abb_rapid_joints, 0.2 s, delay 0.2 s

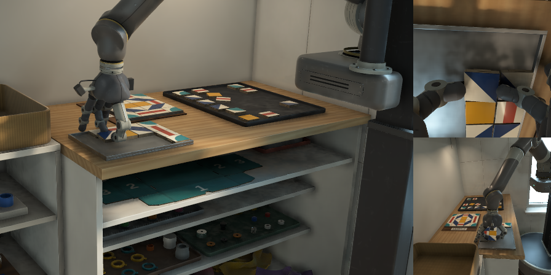R joints -54 56 -9 82 -6 47 34, 502 477 18, 7 0 -100, 100 -3 7, 41, tips 0 -34 159, 30 98 175, 0 30 160, -30 94 176. Torso joints 765. Base. Camera -820 1243 498, 73 -61 -30, -63 -78 4
MoveAbsJ [-54.4,56.1,-8.9,81.6,-5.7,46.9,34.3], vmax, fine, tool0;
g_MoveTo 41.0;
Set_thumb [0.0,-34.5,158.5];
Set_index [30.3,98.2,175.3];
Set_middle [0.0,29.8,160.5];
Set_ring [-30.3,94.0,176.0];
Set_torso [765.2];
Set_base [0.0,0.0,0.0];

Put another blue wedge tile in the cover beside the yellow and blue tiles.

g_MoveTo 37.6;
Set_thumb [0.0,-35.5,158.5];
Set_index [30.3,98.4,175.2];
Set_middle [0.0,28.8,160.5];
Set_ring [-30.3,94.1,175.9];
